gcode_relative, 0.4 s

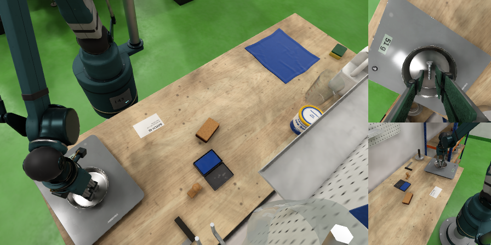R 548 -346 69, 0 0 -100, 82 57 0, 35. Camera 867 -208 903, -34 34 -88, 62 78 6

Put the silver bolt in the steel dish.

G91 G1 X0.0 Y0.0 Z3.9
